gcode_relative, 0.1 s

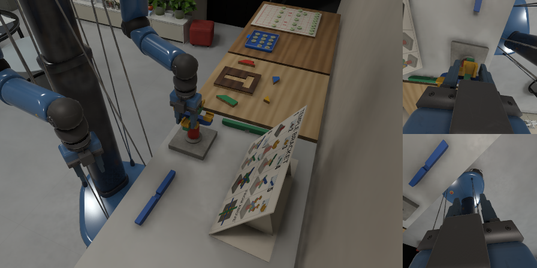R 277 -180 179, 0 0 -100, -19 -98 0, 46. L 314 169 164, 0 0 -100, -94 -33 0, 46. Base. Camera 833 -324 842, -47 52 -72, 73 68 2

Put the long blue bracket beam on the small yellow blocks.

T2 G91 G1 X0.0 Y0.0 Z4.8
